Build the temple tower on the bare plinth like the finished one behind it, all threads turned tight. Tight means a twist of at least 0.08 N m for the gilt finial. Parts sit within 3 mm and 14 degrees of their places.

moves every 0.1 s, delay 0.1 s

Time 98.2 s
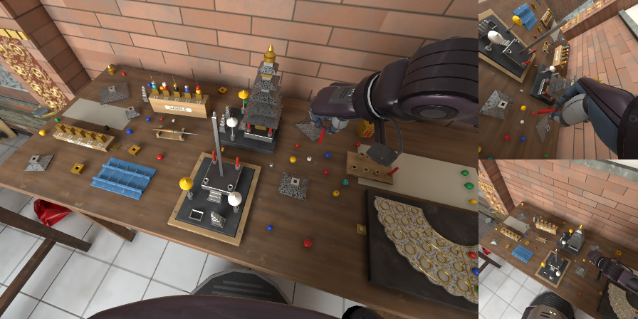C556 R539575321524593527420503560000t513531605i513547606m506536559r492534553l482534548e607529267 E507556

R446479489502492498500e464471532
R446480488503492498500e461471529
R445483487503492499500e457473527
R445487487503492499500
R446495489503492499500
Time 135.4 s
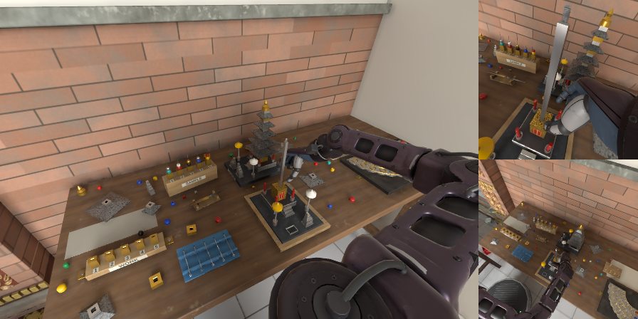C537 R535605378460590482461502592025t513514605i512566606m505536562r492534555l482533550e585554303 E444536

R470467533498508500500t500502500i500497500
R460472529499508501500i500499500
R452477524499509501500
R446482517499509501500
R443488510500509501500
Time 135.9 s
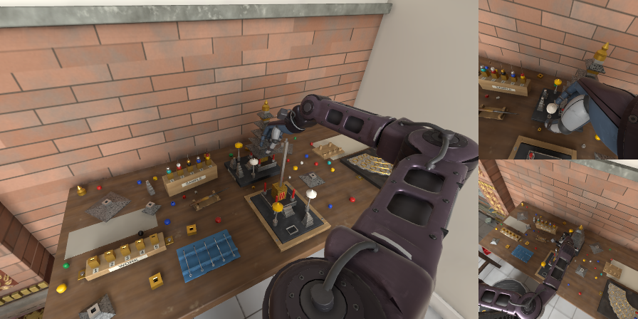C537 R515590394457589485476505597021t513516605i513563606m505536562r492534555l482533550e572549319 E444536

R442493503500508502500
R440495498500508502500
R441498495500508501500
R441500492500508501500
R441502490501508502500
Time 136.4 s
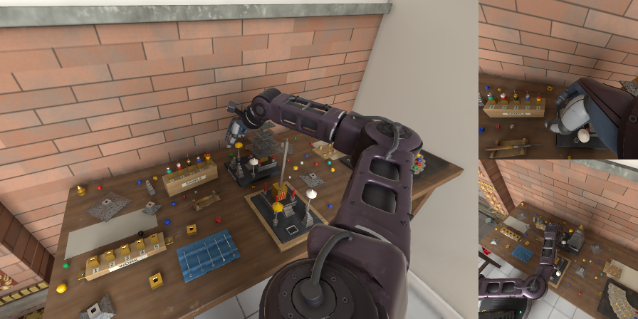C537 R489588394454588490487505599021t513516605i513563606m505536562r492534555l482533550e563552327 E444536

R441503489501508502500
R442504488501508502500
R442505488500509502500
R442507487501509502500
R443508485501509502500e452512513
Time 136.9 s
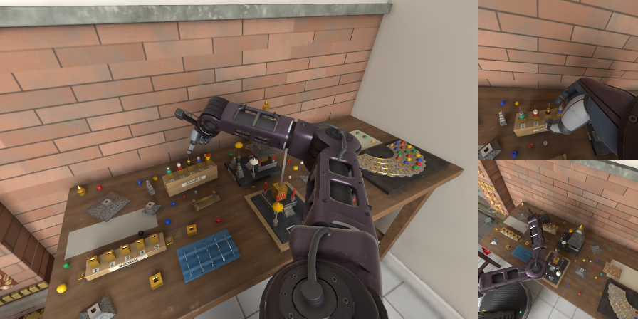C537 R457590388450587498503504600021t513516605i513563606m505536562r492534555l482533550e540561338 E444536

R444510483501509502500
R446512482501510501500
R447516480502510501500
R448519479502510501500
R450522477501510501500e447506496
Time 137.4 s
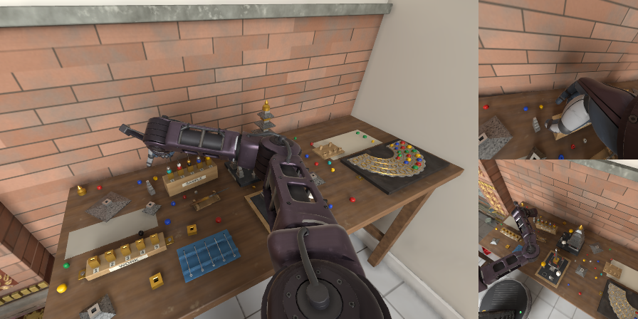C537 R430597380449585509519502598021t513516605i513563606m505536562r492534555l482533550e515568340 E444536

R452525476501510500500e448499493
R454526476502510500500e447494490
R455530476501510500500e445497484
R458532479501510501500e446498480
R461534484501509501500e448506475
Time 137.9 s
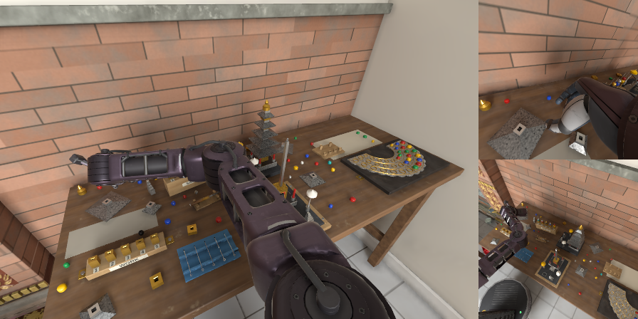C537 R409610371450585517534501594021t513516605i513563606m505536562r492534555l482533550e493567336 E444536

R469530490502507501500
R479523496501505501500
R490515500
R497506501
hold
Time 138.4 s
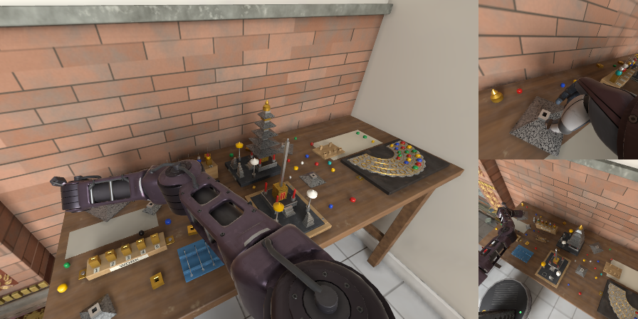C537 R398622368451584523543500590021t513516605i513563606m505536562r492534555l482533550e475572326 E444536

hold
hold
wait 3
R502498499
hold
hold
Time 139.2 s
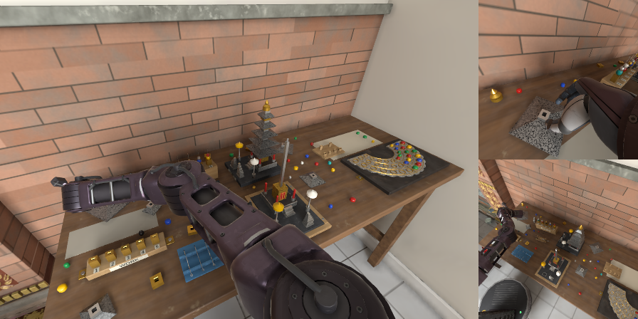C537 R398622368451584523543500590021t513516605i513563606m505536562r492534555l482533550e475572326 E444536

hold
R497504500
R494510502
R492515503501500501500
R492515503
R493513502
